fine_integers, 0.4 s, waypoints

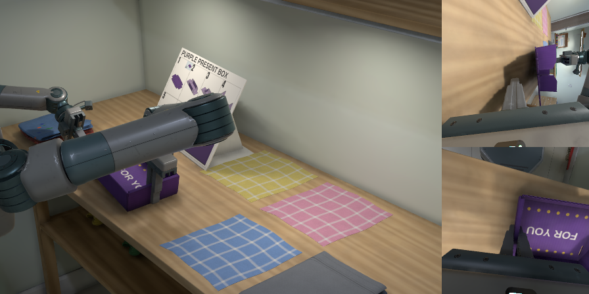R 529 -123 818, 3 24 -97, 12 96 24, 9. L 566 202 826, -10 -86 -50, -6 -50 86, 0. Base. Camera -564 -1524 1754, 64 65 -41, 71 -71 -3
52940,-12303,81814,1892,31003,3829,870,56581,20189,82562,20937,-1221,-692,0,0,0,0

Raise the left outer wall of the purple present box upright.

52940,-12299,81832,1891,30998,3864,157,55983,15215,82483,20928,-1213,-668,273,0,0,0
